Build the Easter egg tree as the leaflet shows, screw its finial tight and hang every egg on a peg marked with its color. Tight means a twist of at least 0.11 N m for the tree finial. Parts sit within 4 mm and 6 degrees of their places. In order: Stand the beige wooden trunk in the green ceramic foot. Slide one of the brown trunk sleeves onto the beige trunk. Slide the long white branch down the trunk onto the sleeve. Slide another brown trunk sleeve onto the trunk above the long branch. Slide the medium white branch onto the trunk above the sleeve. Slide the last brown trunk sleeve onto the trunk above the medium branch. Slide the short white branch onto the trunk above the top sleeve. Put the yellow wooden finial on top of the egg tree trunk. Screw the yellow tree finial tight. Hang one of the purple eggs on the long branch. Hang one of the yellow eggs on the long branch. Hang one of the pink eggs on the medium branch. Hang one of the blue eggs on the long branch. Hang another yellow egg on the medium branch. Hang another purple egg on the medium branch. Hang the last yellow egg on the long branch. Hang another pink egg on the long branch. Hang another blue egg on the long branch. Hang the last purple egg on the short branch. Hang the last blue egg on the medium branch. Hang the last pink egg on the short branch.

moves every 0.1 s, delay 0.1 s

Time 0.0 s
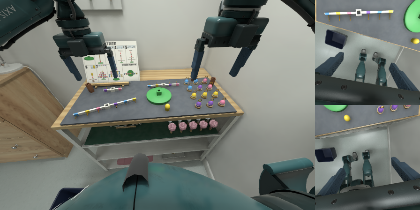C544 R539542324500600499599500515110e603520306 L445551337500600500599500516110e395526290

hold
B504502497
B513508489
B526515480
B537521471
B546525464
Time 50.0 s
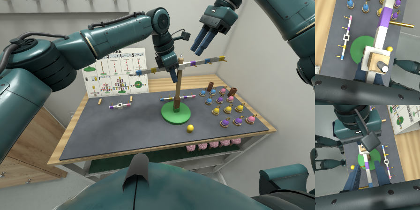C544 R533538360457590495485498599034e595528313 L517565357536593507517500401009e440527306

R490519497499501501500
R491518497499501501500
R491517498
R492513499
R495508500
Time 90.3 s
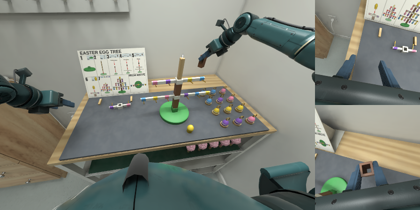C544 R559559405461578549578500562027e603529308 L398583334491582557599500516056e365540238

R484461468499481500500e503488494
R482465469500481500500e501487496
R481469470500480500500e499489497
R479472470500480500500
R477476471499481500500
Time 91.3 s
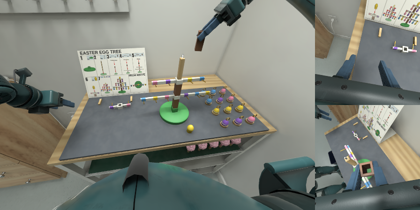C544 R536528372438578510517500599027e601519306 L398583334491582557599500516056e365540238

R474486474500481500500e486490507
R476488477499483500500e486492507
R479492481499486500500
R483501487500491500500
R486509492500495500500
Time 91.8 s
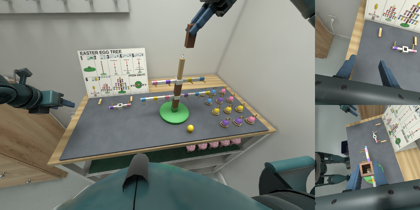C544 R523522360438578491486500599027e594515310 L398583334491582557599500516056e365540238

R492508496
hold
hold
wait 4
R500501500
R499503500
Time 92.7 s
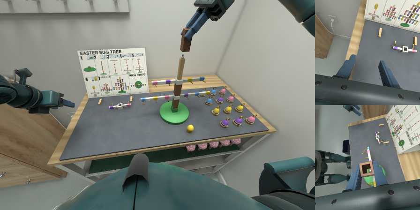C544 R521525358438578489483500599027e594516311 L398583334491582557599500516056e365540238

R498505500500499500500
R498506500
R498506500
R499506500
R500505500
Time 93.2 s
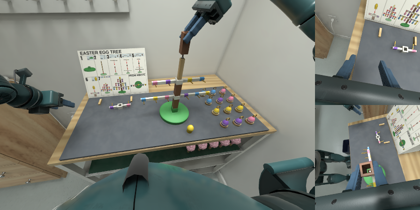C544 R520527358438578488482500598027e594518311 L398583334491582557599500516056e365540238

R500505500
R500506500
R500506500
R500506500
R500505500
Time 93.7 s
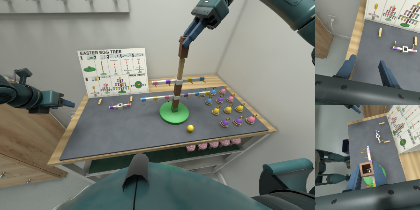C544 R520531358438578489482500598027e595519311 L398583334491582557599500516056e365540238

R500505500
R500506500
R500505500
hold
R500501500
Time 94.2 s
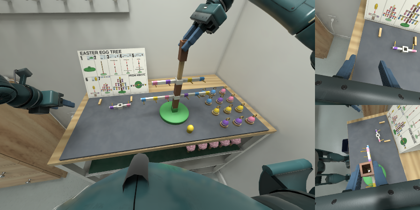C544 R520534358438578488482500598027e596521311 L398583334491582557599500516056e365540238

hold
hold
R500509500500500501500
R501520500e507506497
R501530500
R500533500
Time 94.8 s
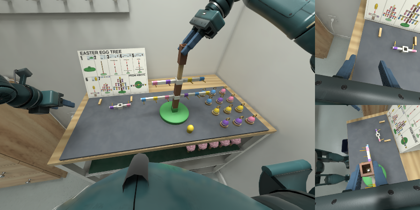C544 R520538358438578488482500598027e598522310 L398583334491582557599500516056e365540238

R500530500
R500523500
R501515500499500500500
R500509500
R500505500500500500500
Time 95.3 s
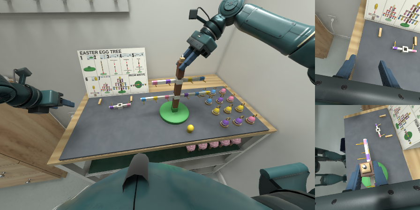C544 R520552358438577488482501598027e601529309 L398583334491582557599500516056e365539238

R500502500500500500518
hold
hold
hold
hold
